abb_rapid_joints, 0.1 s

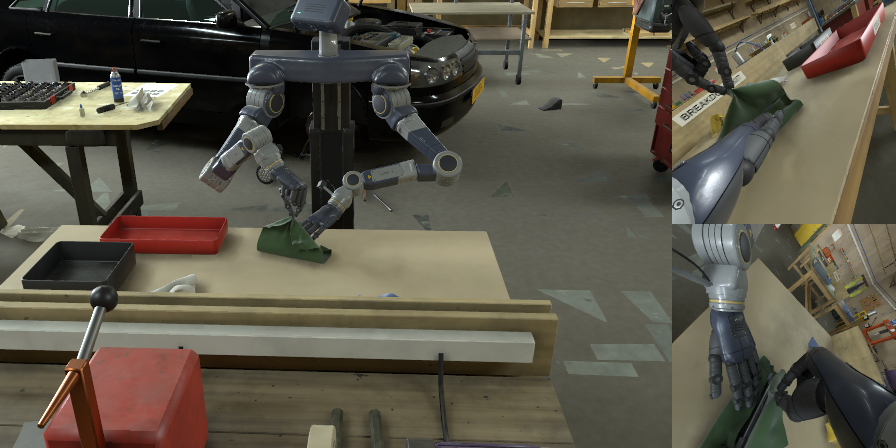R joints 36 50 -56 103 62 -87 -36, 479 -80 952, 20 -5 -98, 24 97 0, 0, tips 15 40 123, 16 54 124, 7 45 63, -11 43 56, -22 42 51. L joints 42 53 -118 108 0 -42 67, 403 -40 805, 17 -25 -95, -75 60 -29, 30, tips 55 -104 75, 27 -143 97, 5 -153 102, -17 -145 98, -39 -123 85. Torso joints 562. Base. Camera 2239 151 1744, -90 -5 -43, -6 100 -1
T_ROB_R: MoveAbsJ [36.1,49.9,-56.1,102.7,62.0,-86.8,-35.7], vmax, fine, tool0;
T_ROB_R: g_MoveTo 0.0;
T_ROB_R: Set_thumb [15.2,40.4,122.8];
T_ROB_R: Set_index [16.4,54.4,124.2];
T_ROB_R: Set_middle [6.9,45.1,63.0];
T_ROB_R: Set_ring [-10.6,43.2,55.7];
T_ROB_R: Set_little [-22.2,41.7,50.7];
T_ROB_L: MoveAbsJ [41.6,53.1,-118.2,107.6,-0.1,-41.7,66.9], vmax, fine, tool0;
T_ROB_L: g_MoveTo 29.6;
T_ROB_L: Set_thumb [55.4,-103.7,74.8];
T_ROB_L: Set_index [26.6,-143.5,96.6];
T_ROB_L: Set_middle [5.0,-153.1,102.1];
T_ROB_L: Set_ring [-17.4,-144.6,97.6];
T_ROB_L: Set_little [-39.4,-123.2,85.0];
Set_torso [561.6];
Set_base [0.0,0.0,0.0];

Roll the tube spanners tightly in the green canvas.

T_ROB_R: MoveAbsJ [36.0,50.1,-56.1,102.7,62.1,-86.9,-35.6], vmax, fine, tool0;
T_ROB_R: Set_thumb [18.5,64.0,111.9];
T_ROB_R: Set_index [21.3,31.0,112.1];
T_ROB_R: Set_middle [6.8,44.4,63.6];
T_ROB_R: Set_ring [-10.8,43.4,55.4];
T_ROB_R: Set_little [-21.8,41.7,50.7];
T_ROB_L: MoveAbsJ [40.7,54.5,-117.7,107.8,1.7,-41.8,67.5], vmax, fine, tool0;
T_ROB_L: g_MoveTo 29.7;
T_ROB_L: Set_thumb [55.2,-103.8,74.8];
T_ROB_L: Set_middle [4.6,-153.1,102.1];
T_ROB_L: Set_ring [-17.5,-145.2,98.0];
T_ROB_L: Set_little [-39.4,-123.3,84.9];
Set_base [-0.1,0.0,0.0];
